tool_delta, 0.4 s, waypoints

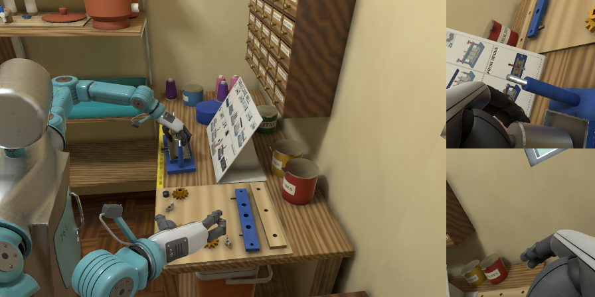R -55 468 480, -3 40 92, 100 -2 4, 96, tips 15 -12 123, 21 106 124, 4 106 125. L -160 676 1117, 12 94 32, -95 1 30, 40, tips 16 -18 125, 24 -74 125, 6 -74 126. Base. Camera 1616, 1 54 84, 100 -3 0

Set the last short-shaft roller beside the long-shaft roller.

R500500500 L501501499500500500509t500505500i500494500m500494500 B500500500
